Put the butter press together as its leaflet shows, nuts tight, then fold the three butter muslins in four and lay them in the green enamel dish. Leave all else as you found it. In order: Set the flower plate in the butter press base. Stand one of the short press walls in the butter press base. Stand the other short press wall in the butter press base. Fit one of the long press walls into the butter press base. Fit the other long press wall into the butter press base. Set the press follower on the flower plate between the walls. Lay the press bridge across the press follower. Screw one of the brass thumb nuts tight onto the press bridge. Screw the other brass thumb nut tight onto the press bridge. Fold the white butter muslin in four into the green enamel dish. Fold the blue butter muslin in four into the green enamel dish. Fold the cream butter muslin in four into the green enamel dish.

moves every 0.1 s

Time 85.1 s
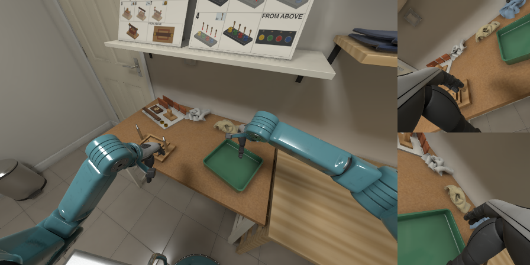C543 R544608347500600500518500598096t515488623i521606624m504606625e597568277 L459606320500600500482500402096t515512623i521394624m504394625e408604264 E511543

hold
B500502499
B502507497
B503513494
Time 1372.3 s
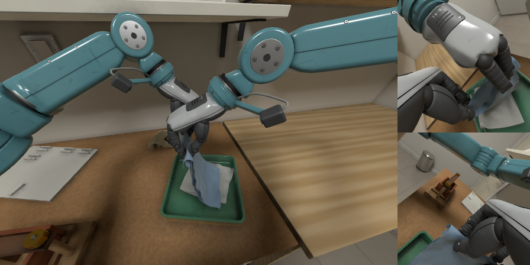C538 R492554301490599499401490496000t513536625i520550625m505551627e590499291 L491554322493600500400493496000t515463625i521449626m505449626e420530282 E488538

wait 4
R501500500
hold
hold
hold
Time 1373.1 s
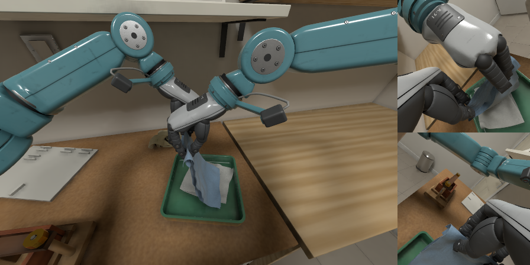C538 R492554302490599499401490496000t513536625i520550625m505551627e591500291 L491554322493600500400493496000t515463625i521449626m505449626e420530282 E488538

R499502500 L499501501
R498503500500501501500 L499502501
R496504500 L498504501500500501500
R495505500500501501500 L497505501
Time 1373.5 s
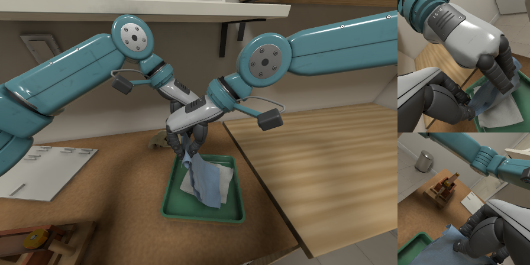C538 R491555302489599499401489496000t513536625i520550625m505551627e590499291 L491555322492600500400492496000t515463625i521449626m505449626e420530282 E488538

R494507501500501502500 L496506501500501502500
R493508501500501502500e497505505 L495508502
R492510502501501502500e496505506 L496509502500501502500
R492511502500502502500e496505506 L495511502500502502500
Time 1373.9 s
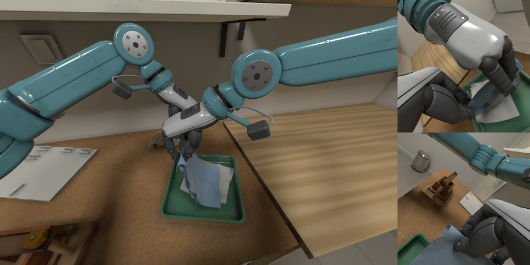C538 R488559302486599500401486498000t513536625i520550625m505551627e588501293 L489558323490599500401490498000t515463625i521449626m505449626e419532282 E488538

R493511501500502503500e497505505 L495511502500502503500
R493512501500502504500 L495512502500501503500
R494512502500501504500 L495512502500501504500
R494512501500501505500 L494512501500502504500
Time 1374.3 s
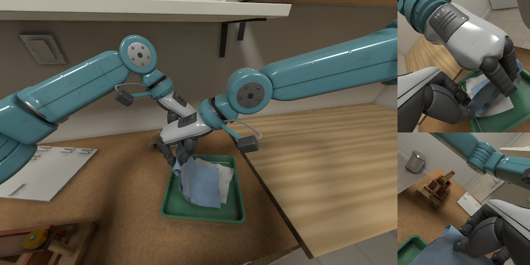C538 R485563303481598500402481500000t513537625i520550625m505551627e587503295 L486563324485599500401485500000t515463625i521449626m505449626e419533282 E488538

R495513501500502505500e499507505 L494512501500502504500
R495514501500502505500e499507505 L494513502500501504500
R497514502500501505500e498506504 L496513502500501504500
R498514501500501505500e500505503 L498514501500501504500
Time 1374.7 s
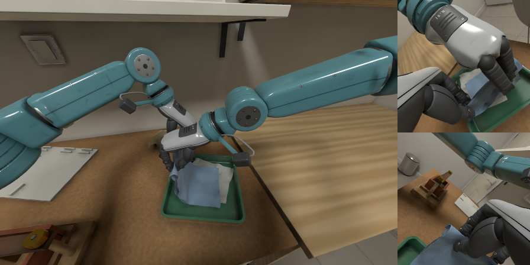C538 R483570304473596501404473502000t513537625i520550625m505551627e586506297 L484569324479598500402479502000t515463625i521449626m505449626e419535282 E488538

R500513501501501504500e501504502 L500514501500501504500
R501514500501501504500e500504502 L501514501501501505500
R501514501500501504500e503509504 L501514501501501505500
R502514500499501505500e507518506 L502514500500501504500
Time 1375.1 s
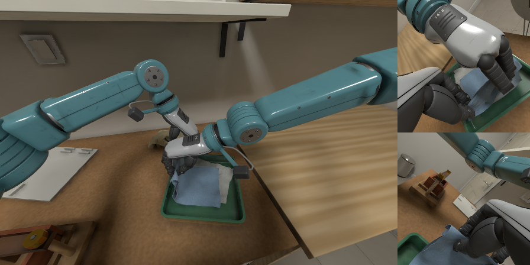C538 R483575304467595502406467503000t513537625i520550625m505551627e586508298 L484575325472596501404472503000t515463625i521449626m505449626e421536283 E488538

R502514500500501504500e508523507 L503514501500501504500
R503514501500501503500 L503513501500501503500
R505512501500500503500 L504512501500500502500
R506512500500500502500 L506512500500500502500
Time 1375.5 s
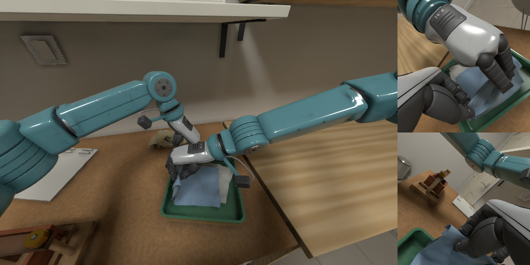C538 R484581304463593502407463504000t513537625i520550625m505551627e590518301 L485581325468595501405468504000t515463625i521448626m505449626e424538284 E488538

R507511500 L508511500
R508509499500500501500 L508509500500500501500
R508508499 L507507500500500501500
R507507500500500501500 L507506500
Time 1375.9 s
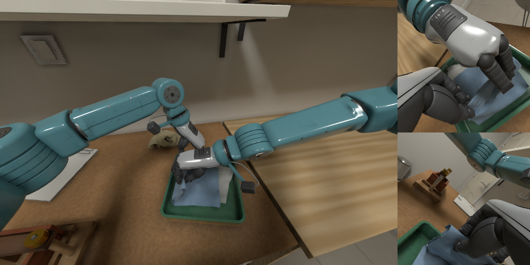C538 R487585304462592502408462504000t513537625i520550625m505551627e594523301 L488585325467594501406467504000t515463625i521448626m505449626e427540285 E488538

R505505500500500501500 L505505500501500501500
R504503499 L504503500
hold
hold
